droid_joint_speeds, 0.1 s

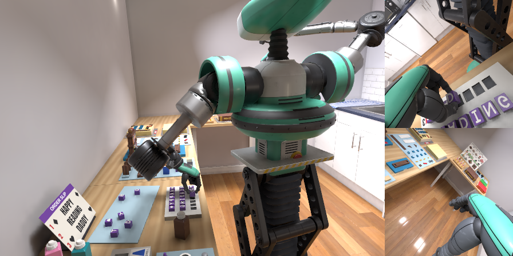R joints -3 125 28 121 105 -63 47, 413 -241 526, 0 0 -100, 100 0 0, 96, tips 15 -12 123, 21 106 124, 4 106 125, -13 107 122, -28 104 102. L joints -12 50 -15 107 81 -76 -90, 256 239 54, 0 0 -100, 24 97 0, 9, tips 15 -31 124, 15 -65 125, 7 -44 63, -10 -42 56, -22 -42 51. Torso joints 454. Base. Camera -696 509 606, 93 -28 -25, -30 -95 -5

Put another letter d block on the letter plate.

[0.00, 0.00, 0.00, 0.00, 0.00, 0.00, 0.00, 0.00, 0.000, 0.000, 0.000, 0.000, 0.000, 0.000, 0.000, 0.000, 0.000, 0.000, 0.000, 0.000, 0.000, 0.000, 0.000, 0.06, -0.06, -0.07, -0.19, 0.03, -0.01, -0.26, 1.00, 0.000, 0.000, 0.000, 0.000, 0.000, 0.000, 0.000, 0.000, 0.000, 0.000, 0.000, 0.000, 0.000, 0.000, 0.000, 0.000, 0.000, 0.000, 0.00]
